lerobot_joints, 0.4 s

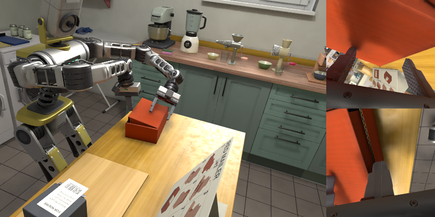R joints 104 17 -99 107 -88 77 -6, 396 10 99, 16 8 -98, -98 -8 -17, 0. L joints 88 30 -96 68 -40 62 -51, 532 35 90, -11 -77 -63, 94 14 -33, 77. Torso joints 381. Base. Camera 773 -940 648, -20 86 -47, 96 28 10
{"right_j1.pos": 103.8, "right_j2.pos": 17.2, "right_j3.pos": -98.7, "right_j4.pos": 106.9, "right_j5.pos": -87.8, "right_j6.pos": 77.1, "right_j7.pos": -5.6, "right_grip.pos": 0, "left_j1.pos": 87.6, "left_j2.pos": 30.0, "left_j3.pos": -96.4, "left_j4.pos": 67.9, "left_j5.pos": -39.7, "left_j6.pos": 62.1, "left_j7.pos": -51.5, "left_grip.pos": 70, "t1.pos": 380.7, "forward.pos": 0.0, "left.pos": 0.0, "turn_left.pos": 0.0}

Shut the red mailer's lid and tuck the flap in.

{"right_j1.pos": 107.6, "right_j2.pos": 29.8, "right_j3.pos": -94.2, "right_j4.pos": 114.7, "right_j5.pos": -80.1, "right_j6.pos": 82.1, "right_j7.pos": -10.5, "right_grip.pos": 19, "left_j1.pos": 95.6, "left_j2.pos": 26.1, "left_j3.pos": -103.3, "left_j4.pos": 75.2, "left_j5.pos": -56.7, "left_j6.pos": 57.5, "left_j7.pos": -53.7, "left_grip.pos": 70, "t1.pos": 380.4, "forward.pos": 0.0, "left.pos": 0.0, "turn_left.pos": 0.0}
